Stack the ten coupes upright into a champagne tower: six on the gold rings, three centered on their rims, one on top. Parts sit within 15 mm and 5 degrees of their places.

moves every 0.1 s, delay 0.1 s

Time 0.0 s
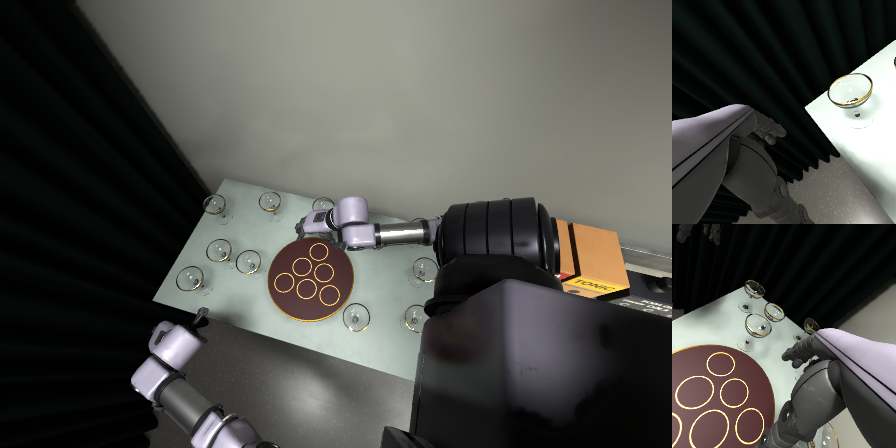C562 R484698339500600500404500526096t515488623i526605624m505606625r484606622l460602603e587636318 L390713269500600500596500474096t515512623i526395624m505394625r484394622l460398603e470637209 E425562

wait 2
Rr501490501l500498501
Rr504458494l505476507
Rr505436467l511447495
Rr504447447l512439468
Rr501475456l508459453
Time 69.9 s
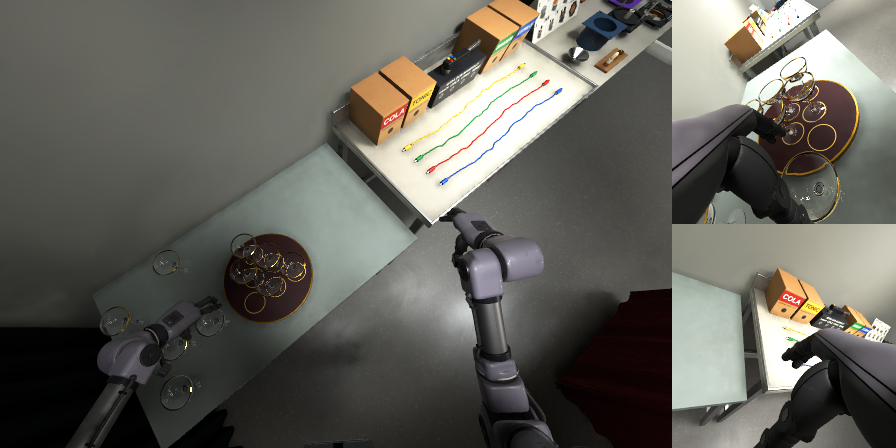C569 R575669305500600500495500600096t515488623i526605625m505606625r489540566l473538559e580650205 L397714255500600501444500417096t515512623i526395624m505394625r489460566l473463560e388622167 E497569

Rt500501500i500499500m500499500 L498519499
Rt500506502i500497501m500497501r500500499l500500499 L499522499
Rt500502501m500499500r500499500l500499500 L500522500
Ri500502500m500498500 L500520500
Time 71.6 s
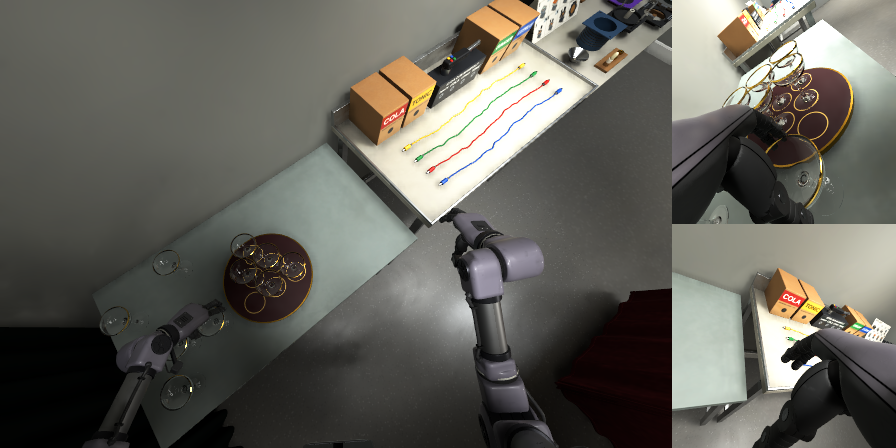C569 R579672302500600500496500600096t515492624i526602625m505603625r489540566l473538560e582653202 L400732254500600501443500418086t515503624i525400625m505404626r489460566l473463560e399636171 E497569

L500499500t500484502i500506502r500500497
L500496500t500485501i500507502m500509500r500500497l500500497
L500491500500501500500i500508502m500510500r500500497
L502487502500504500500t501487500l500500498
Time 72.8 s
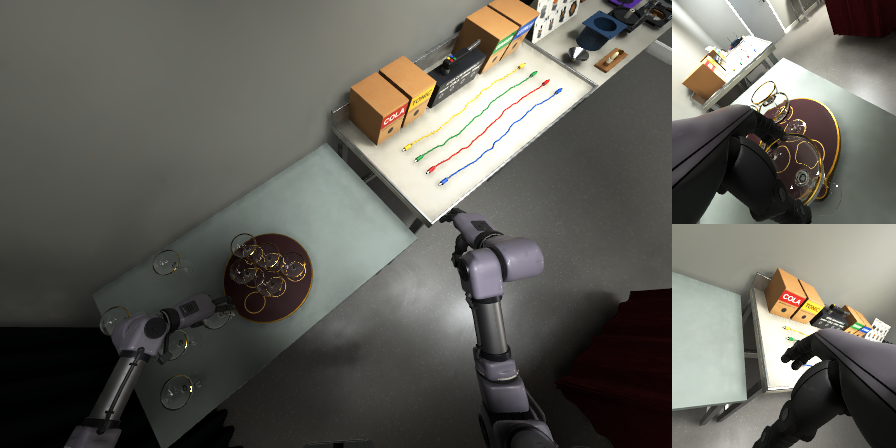C569 R579672302500600500496500600096t515492624i526602625m505603625r489540566l473538560e582653202 L409719259500600501415500447081t515499625i525401626m505404626r488459557l473462552e395634176 E497569

L515493509499517500500
L515493509499518500500
L514494508500518500500
L514495508500517500500
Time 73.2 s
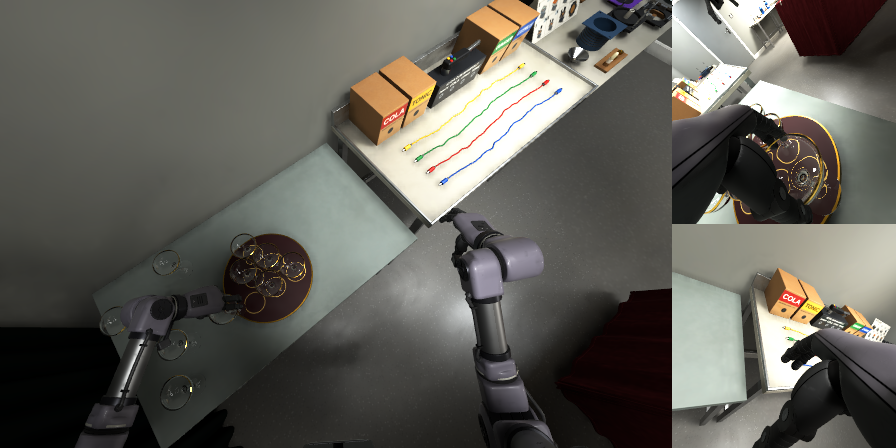C569 R579672302500600500496500600096t515492624i526602625m505603625r489540566l473538560e582653202 L416716263500600501404500472081t516499625i525401626m505404626r488458557l472461551e399640182 E497569

L514496509500517500500
L514497509500518500500
L513499508499517500500t500485500i500507501r500499499l500499499
L513502508499516500500
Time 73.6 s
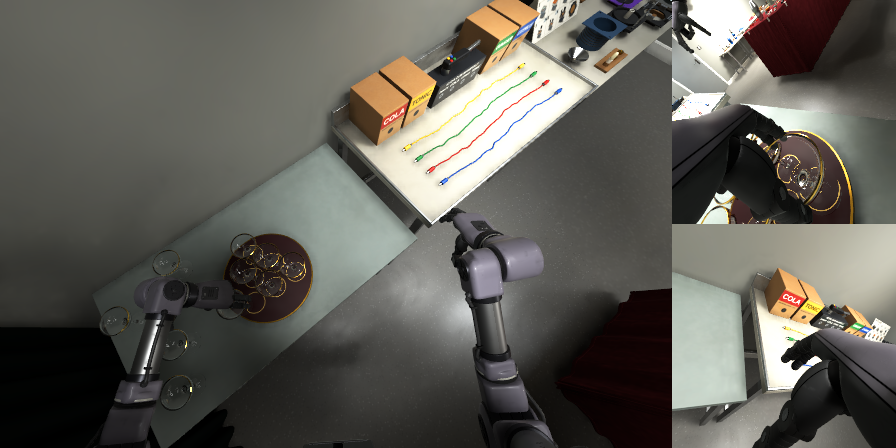C569 R575669305500600500495500600096t515492624i526602625m505603625r489540566l473538560e580650205 L419711267500600501400500498081t516499625i525401626m505404626r488458557l472461551e405643191 E497569

L512505508500514500500
L509509506500511500500
L506512503500508500500
L503508502
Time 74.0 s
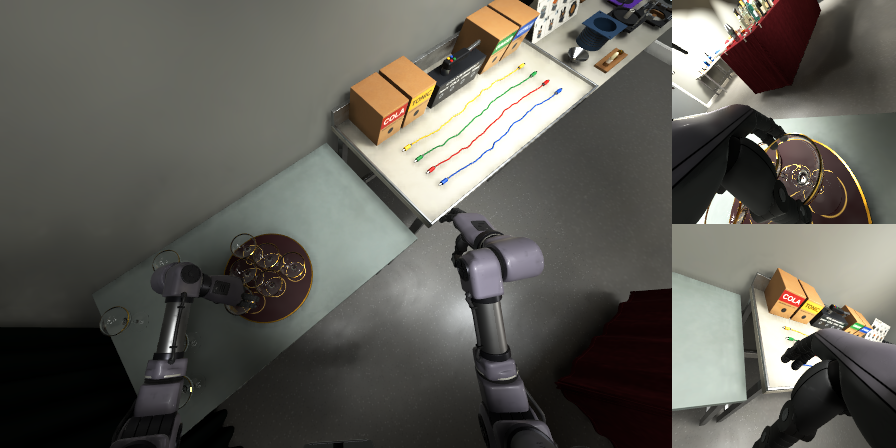C569 R579672302500600500496500600096t515492624i526602625m505603625r489540566l473538560e582653202 L427718269500600501402500519080t515499625i525402626m505404626r488457556l472460550e417651200 E497569

hold
hold
hold
L499510500t500487501i500505501m500508499
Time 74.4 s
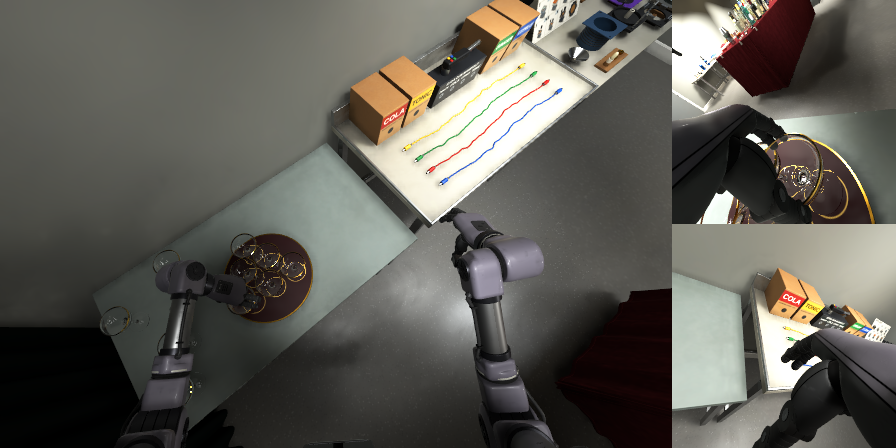C569 R575669305500600500495500600096t515492624i526602625m505603625r489540566l473538560e580650205 L424715270500600501402500519080t515499625i525402626m505404626r488457556l472460550e417649202 E497569

L499520500t500489501i500504501m500507500
L500519500t500491501i500503501m500506500
L500515500t500492501i500502501m500505500
L499511500t501493501m500505500
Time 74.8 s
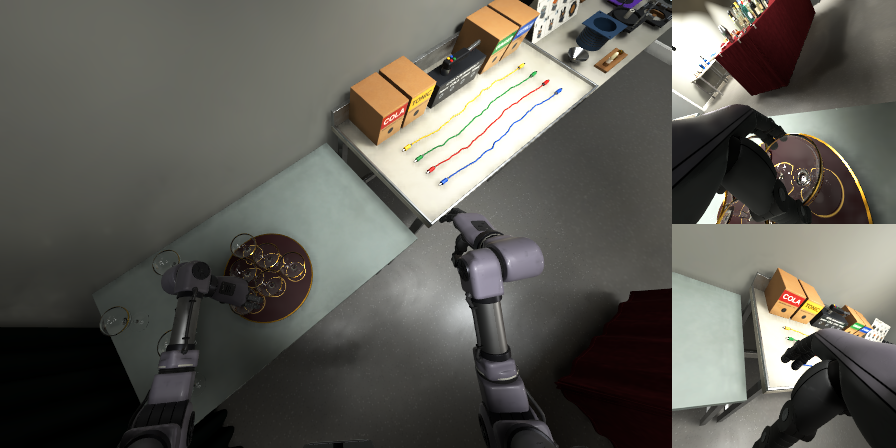C569 R579672302500600500496500600096t515492624i526602625m505603625r489540566l473538560e582653202 L427726270500600501402500521082t515499625i525401626m505404626r488457556l472460550e421653204 E497569

L500506501
L500503500t501493501m500504500
Lt501493501
Li500503500m500503500
Lt501493501i500502500
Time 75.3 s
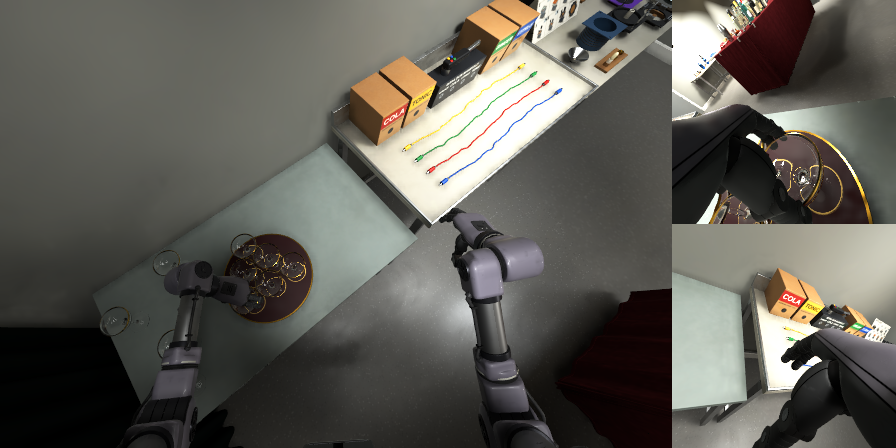C569 R575669305500600500495500600096t515492624i526602625m505603625r489540566l473538560e580650205 L423725271500600501402500519083t515500625i525401626m505404626r488457556l472460550e420650206 E497569

Lt501495500m500502500
L501502498t500499500i500500501m500501500
L501502498499499500500t500501500i500499500m500501500
L501500498t500501500m500499500
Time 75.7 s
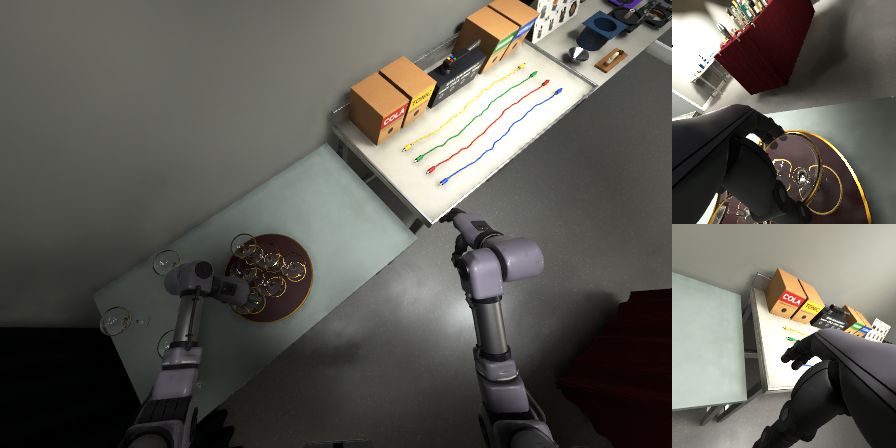C569 R575669305500600500495500600096t515492624i526602625m505603625r489540566l473538560e580650205 L423725271500600501402500519083t515500625i525400626m505403626r488457556l472460550e420650206 E497569

L500498499500499500500t500501500i500499500
L500497499t500501500m500498500
L500494500t500503500i500499499m500497500
L500489500t501509499i500498499m500492500r500501503l500501503
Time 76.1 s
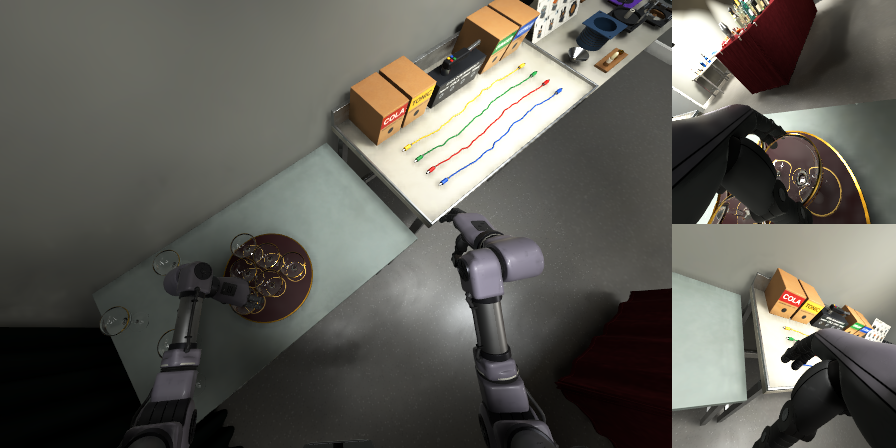C569 R579672302500600500496500600096t515492624i526602625m505603625r489540566l473538560e582653202 L427728269500600501402500519087t514502625i526399626m505402626r488457556l472460550e422653205 E497569

L499484499t501511498i500497499r500502506l500501504
L494479496t501507498i501494498r500503507l500501504
L487477492500499500500t500502499r500502506l500501505
L474481485500498500500m500499500r500501505l500501504
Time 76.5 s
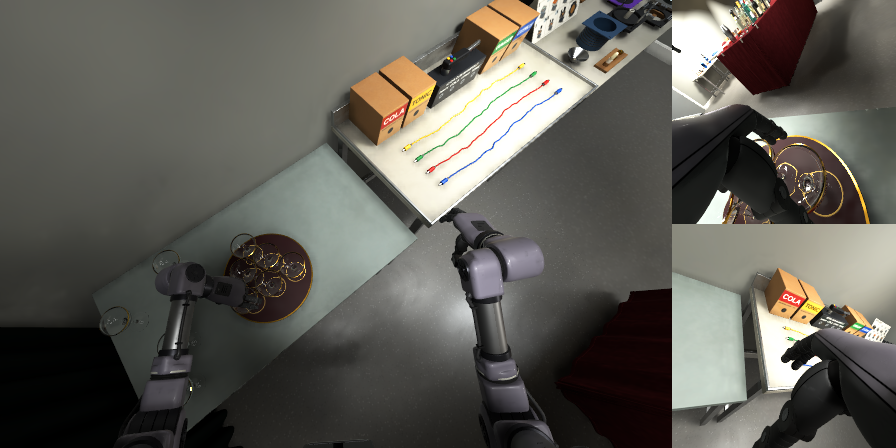C569 R579672302500600500496500600096t515492624i526602625m505603625r489540566l473538560e582653202 L425720268500600501402500519096t515512623i526398626m505395626r489460562l473461554e419652201 E497569

L465487478500498500500l500501504
L459493474500498500500
L456499473500497500500
L456503473500497499500
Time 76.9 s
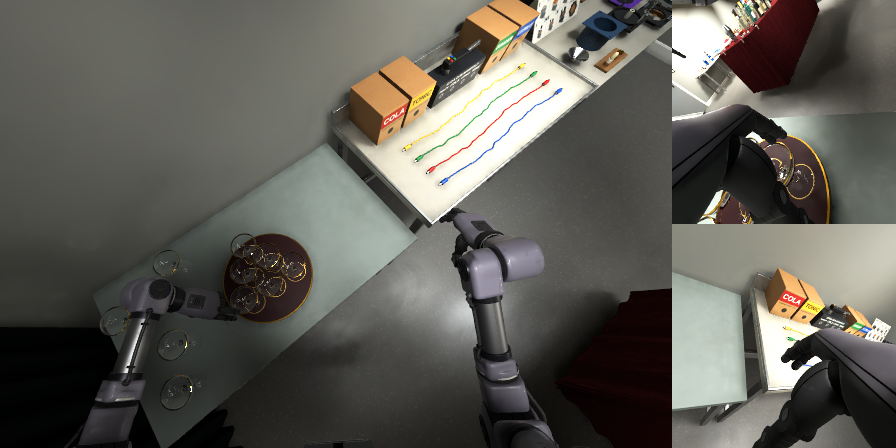C569 R579672302500600500496500600096t515492624i526602625m505603625r489540566l473538560e583653202 L409715259499600501401499516096t515512623i526398625m505394626r489460566l473462559e401643192 E497569

L456505472500497499500
L456507472500497500500
L457508473500497500500
L460510476500498500500
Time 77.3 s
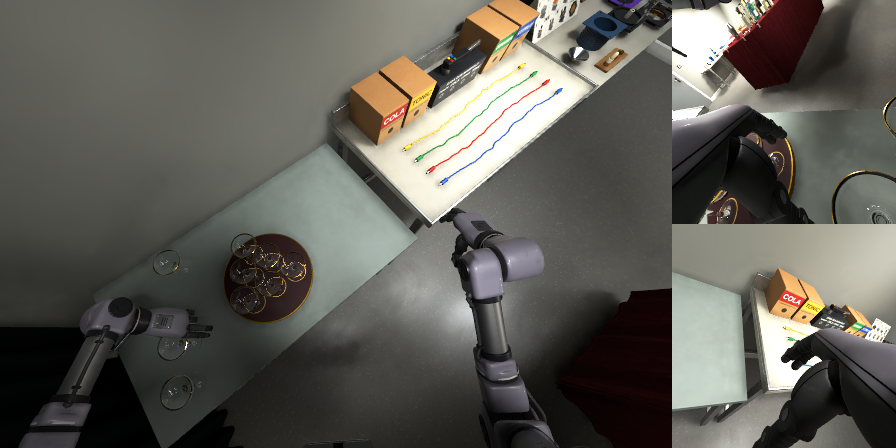C569 R575669305500600500495500600096t515492624i526602625m505603625r489540566l473538560e580650205 L384714245500600501400500509096t515512623i526397625m505394626r489460566l473462559e382624186 E497569

L464510478500498500500
L473510483
L481509488500499501500
L491505494
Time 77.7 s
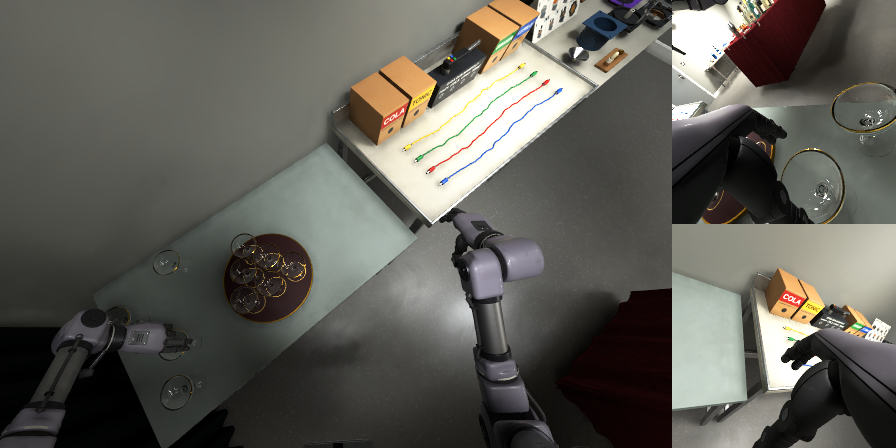C569 R575669305500600500495500600096t515492624i526602625m505603625r489540566l473538560e580650205 L372718238500600501400500507096t515512623i526397625m505394626r489460566l473462559e380622187 E497569

L497501497
hold
hold
hold
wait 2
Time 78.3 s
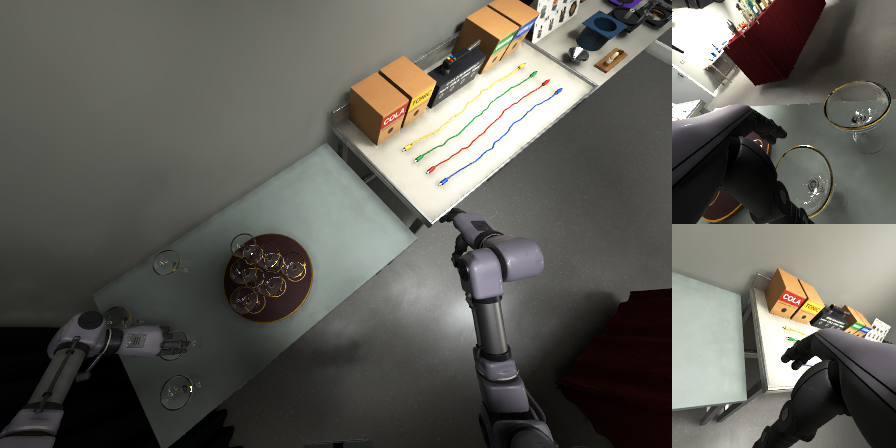C569 R579672302500600500496500600096t515492624i526602625m505603625r489540566l473538560e582653202 L374723237500600501400500508096t515512623i526397625m505394626r489460566l473462559e382625187 E497569

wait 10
L500510501
L501519502
L502521501
L500517500
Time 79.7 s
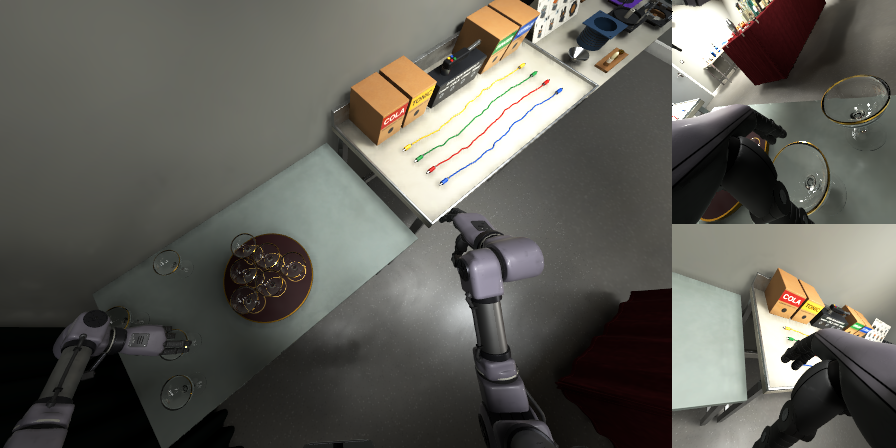C569 R575669305500600500495500600096t515492624i526602625m505603625r489540566l473538560e580650205 L371723237500600501400500506096t515512623i526397625m505394626r489460566l473462559e383626190 E497569

L500510500
hold
hold
hold
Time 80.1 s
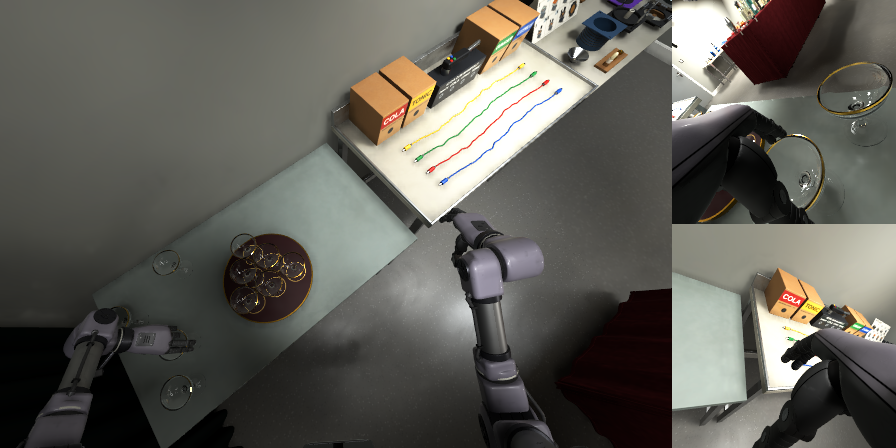C569 R579672302500600500496500600096t515492624i526602625m505603625r489540566l473538560e582653202 L374732237500600501400500508096t515512623i526396625m505394626r489460566l473462559e388633193 E497569

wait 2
Lt500496501i500501500
Lt500490502i500504501m500504500
Lt500489501i499506500m500507499
Lt500492501i499507499m500510500
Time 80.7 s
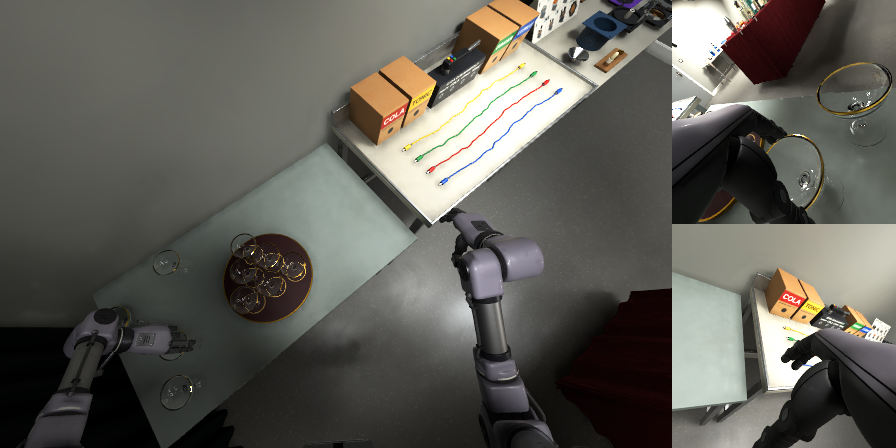C569 R579672302500600500496500600096t515492624i526602625m505603625r489540566l473538560e582653202 L374732237500600501400500508093t515506624i525402627m505396626r489460566l473462559e388633193 E497569

Lt500500501i501495498m500511500
Lt500496501i500496500m500500501
Lt500488501i500500501m500501500r500500499l500500499
Lt500481500i499508502m500503500r500500497l500500497
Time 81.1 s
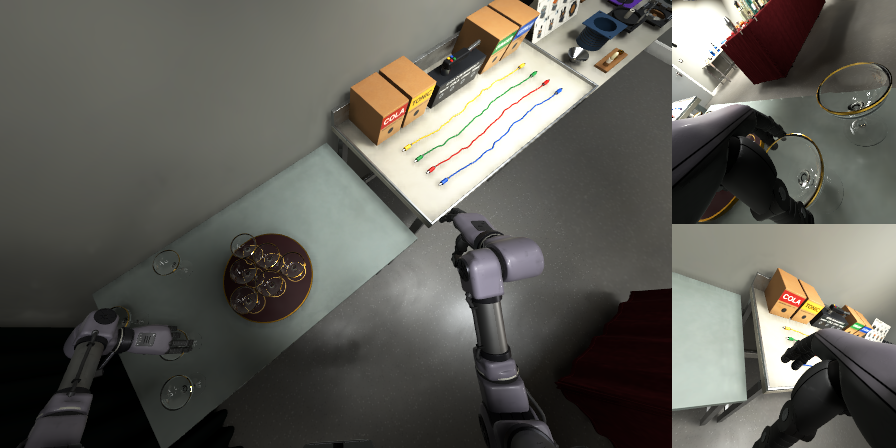C569 R579672302500600500496500600096t515492624i526602625m505603625r489540566l473538560e582653202 L374732237500600501400500508087t515502625i526398626m505403626r489460566l473462559e388633193 E497569

Lt500482500i499509502m500508500
L500497500t501484500i499509502m500509500r500500497
L500492500i499510501m500510500r500500497l500500498
L500485500l500500498
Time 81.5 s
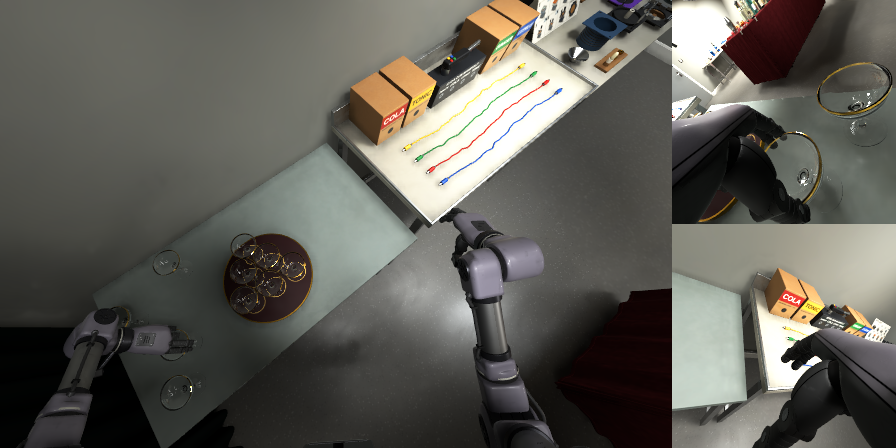C569 R579672302500600500496500600096t515492624i526602625m505603625r489540566l473538560e582653202 L374731237500600501400500508081t514497625i525400626m505403626r489460563l473462556e388633193 E497569

L500477502t502484500r500500497l500500498
L504468505500499500500i500507501r500499497l500499498
L509462508500498500500
L516461512500497499500r500499498l500499498
